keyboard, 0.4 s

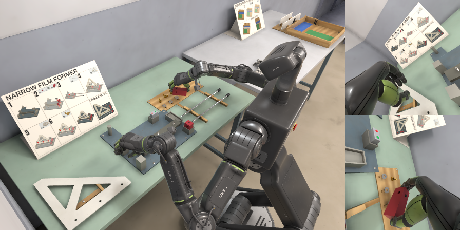R 83 874 1196, 3 93 37, -100 0 8, 75, tips 15 2 125, 24 93 126, 6 92 125, -10 43 56, -22 42 51. L -145 790 656, -37 93 6, 77 34 -53, 18, tips 15 -30 124, 21 -63 125, 4 -63 126, -12 -64 122, -28 -66 110. Base. Camera 980, 3 67 75, 100 -5 0

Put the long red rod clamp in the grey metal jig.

R> a15 r4 s69 e16 x15 L> x1
